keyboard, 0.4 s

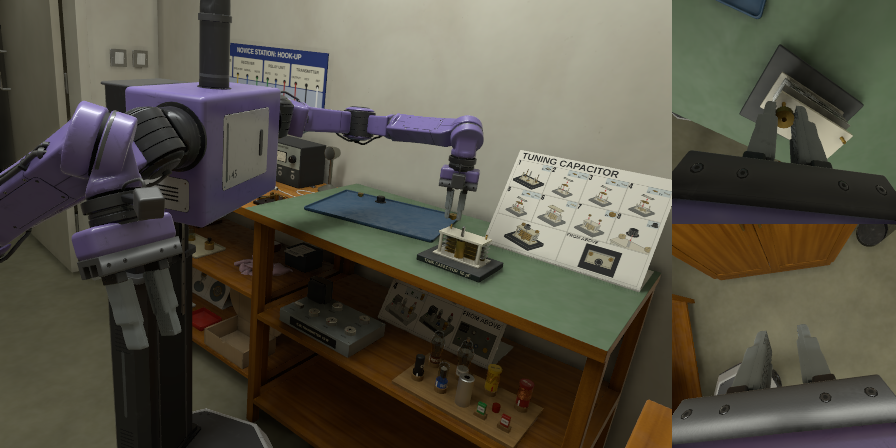R -173 311 497, 33 91 -26, -60 -1 -80, 31. L 344 388 1291, 0 100 0, 95 0 -30, 19. Base. Camera 511, 3 32 95, 100 -9 0

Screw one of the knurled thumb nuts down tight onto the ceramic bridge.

L> f2 s1 x19
